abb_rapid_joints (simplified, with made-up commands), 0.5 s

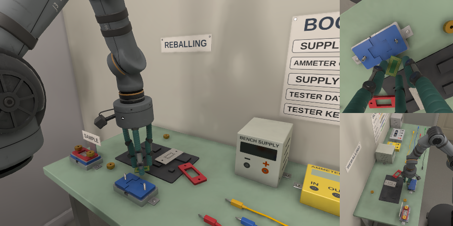R joints 39 -57 34 123 -7 22 -1, 497 1 59, 6 1 -100, -25 97 0, 36. Torso joints 811. Base. Camera 146 -393 384, 74 59 -31, 61 -79 -4
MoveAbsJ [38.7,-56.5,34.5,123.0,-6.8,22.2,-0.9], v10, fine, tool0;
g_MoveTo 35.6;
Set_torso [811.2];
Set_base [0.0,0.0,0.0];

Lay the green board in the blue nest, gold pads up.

MoveAbsJ [38.3,-54.0,32.9,130.2,-1.0,19.1,35.5], v100, fine, tool0;
g_MoveTo 33.2;
Set_base [-0.1,0.0,0.0];
